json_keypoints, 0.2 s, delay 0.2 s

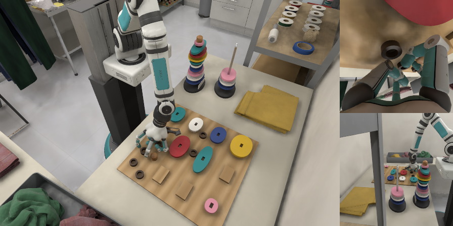R 361 -263 13, -12 -37 -92, -29 -87 39, 71, tips 0 28 100, 26 -8 108, 30 42 147, -31 42 147, -26 -8 108. Base. Camera 719 -626 842, -37 54 -76, 83 56 0
{"arm": {"points": [375.5, -218.8, 123.1, 373.7, -223.4, -5.2, 347.5, -303.2, 30.5], "thumb": [0.0, 27.9, 100.2], "index": [25.9, -8.1, 108.2], "middle": [30.1, 41.7, 146.7], "ring": [-30.6, 41.6, 146.9], "little": [-25.9, -8.5, 108.2]}, "base": [0.0, 0.0, 0.000]}

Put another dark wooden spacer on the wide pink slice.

{"arm": {"points": [375.3, -219.3, 121.3, 373.8, -224.1, -7.0, 347.5, -303.8, 28.7], "thumb": [0.0, 28.2, 99.4], "index": [25.4, -8.0, 109.0], "middle": [30.1, 41.6, 146.8], "ring": [-30.8, 41.9, 147.1], "little": [-25.2, -8.0, 108.7]}, "base": [0.1, -0.1, 0.000]}
